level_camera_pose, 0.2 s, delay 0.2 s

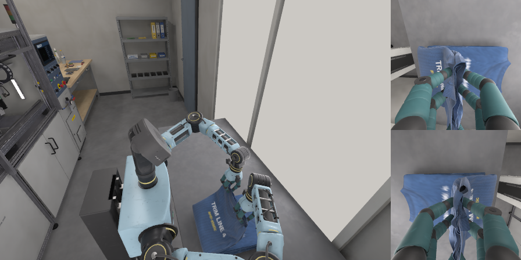R 218 767 447, -13 99 -3, -96 -14 -24, 3, tips 19 -5 131, 19 15 131, -19 12 132, -19 -8 132. L 178 766 605, -14 99 -3, 96 14 23, 3, tips 19 9 131, 19 -11 132, -19 -10 133, -19 9 132. Base. Camera 1810, 0 56 83, 100 -1 0
R554692362487599497404486476003t500500500i500500500m500500500r500500500 L545692401486599497596514523003t500500500i500500500m500500500r500500500 B500500500

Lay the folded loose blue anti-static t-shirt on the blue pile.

R556693362486599496404486476000t500515492i500478490m500473486r500525486 L546693402486599497596514523000t500482492i500526486m500528485r500474485
